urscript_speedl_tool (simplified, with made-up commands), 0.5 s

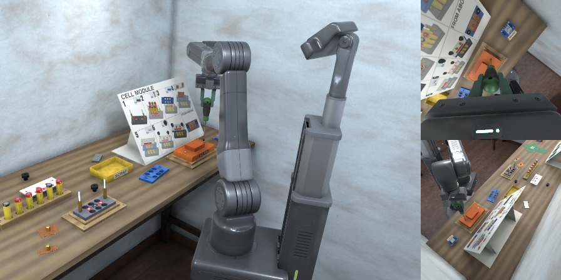R 31 546 1569, -1 100 0, 100 1 7, 31. Base. Camera 1587, 3 41 91, 100 -8 0

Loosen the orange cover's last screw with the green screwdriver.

speedl(in_tool([-0.023, -0.018, -0.039, 0.00, 0.00, 1.16]), a=5)
rq_move(205)
set_base([0.000, 0.000, 0.000])
